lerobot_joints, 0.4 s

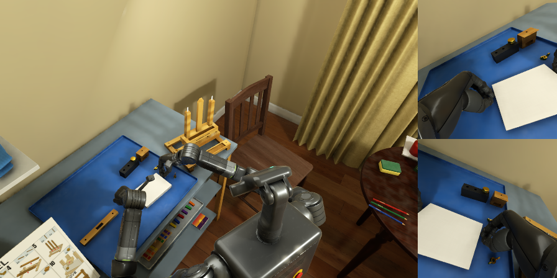R joints 64 8 -47 81 33 -77 43, 615 35 20, -4 25 -97, 98 18 0, 0, tips 15 41 124, 23 50 125, 6 49 124, -10 41 60, -21 40 54. L joints 45 34 -28 109 28 -90 58, 566 216 21, 9 -24 -97, -94 -34 0, 0, tips 15 -41 124, 24 -50 125, 6 -49 125, -10 -41 60, -22 -41 55. Torso joints 196. Base. Camera -147 415 1137, 54 -44 -72, -58 -81 7
{"right_j1.pos": 63.9, "right_j2.pos": 7.9, "right_j3.pos": -47.2, "right_j4.pos": 80.9, "right_j5.pos": 32.7, "right_j6.pos": -76.7, "right_j7.pos": 43.2, "right_grip.pos": 0, "right_thumb_x.pos": 15.0, "right_thumb_y.pos": 40.9, "right_thumb_z.pos": 123.9, "right_index_x.pos": 23.3, "right_index_y.pos": 50.1, "right_index_z.pos": 125.0, "right_middle_x.pos": 6.2, "right_middle_y.pos": 48.8, "right_middle_z.pos": 124.5, "right_ring_x.pos": -10.3, "right_ring_y.pos": 40.8, "right_ring_z.pos": 60.1, "right_little_x.pos": -21.1, "right_little_y.pos": 40.1, "right_little_z.pos": 54.3, "left_j1.pos": 45.5, "left_j2.pos": 34.2, "left_j3.pos": -28.1, "left_j4.pos": 109.3, "left_j5.pos": 27.7, "left_j6.pos": -89.7, "left_j7.pos": 58.3, "left_grip.pos": 0, "left_thumb_x.pos": 15.3, "left_thumb_y.pos": -41.3, "left_thumb_z.pos": 124.0, "left_index_x.pos": 24.1, "left_index_y.pos": -50.1, "left_index_z.pos": 125.0, "left_middle_x.pos": 5.9, "left_middle_y.pos": -49.3, "left_middle_z.pos": 124.6, "left_ring_x.pos": -9.8, "left_ring_y.pos": -41.3, "left_ring_z.pos": 60.4, "left_little_x.pos": -21.6, "left_little_y.pos": -40.7, "left_little_z.pos": 54.6, "t1.pos": 195.5, "forward.pos": 0.0, "left.pos": 0.0, "turn_left.pos": 0.0}

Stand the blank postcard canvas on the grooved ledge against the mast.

{"right_j1.pos": 64.1, "right_j2.pos": 7.5, "right_j3.pos": -47.2, "right_j4.pos": 80.9, "right_j5.pos": 32.6, "right_j6.pos": -77.2, "right_j7.pos": 43.5, "right_grip.pos": 0, "right_thumb_x.pos": 15.1, "right_thumb_y.pos": 44.4, "right_thumb_z.pos": 122.8, "right_index_x.pos": 22.8, "right_index_y.pos": 48.3, "right_index_z.pos": 124.3, "right_middle_x.pos": 6.2, "right_middle_y.pos": 48.3, "right_middle_z.pos": 124.6, "right_ring_x.pos": -10.5, "right_ring_y.pos": 41.0, "right_ring_z.pos": 60.0, "right_little_x.pos": -20.0, "right_little_y.pos": 39.2, "right_little_z.pos": 55.1, "left_j1.pos": 46.1, "left_j2.pos": 33.6, "left_j3.pos": -28.4, "left_j4.pos": 109.0, "left_j5.pos": 27.5, "left_j6.pos": -90.2, "left_j7.pos": 58.3, "left_grip.pos": 0, "left_thumb_x.pos": 15.0, "left_thumb_y.pos": -44.6, "left_thumb_z.pos": 123.6, "left_index_x.pos": 22.7, "left_index_y.pos": -47.5, "left_index_z.pos": 124.2, "left_middle_x.pos": 6.3, "left_middle_y.pos": -47.8, "left_middle_z.pos": 123.7, "left_ring_x.pos": -9.8, "left_ring_y.pos": -41.5, "left_ring_z.pos": 60.4, "left_little_x.pos": -21.2, "left_little_y.pos": -40.8, "left_little_z.pos": 54.6, "t1.pos": 195.1, "forward.pos": 0.0, "left.pos": 0.0, "turn_left.pos": 0.0}
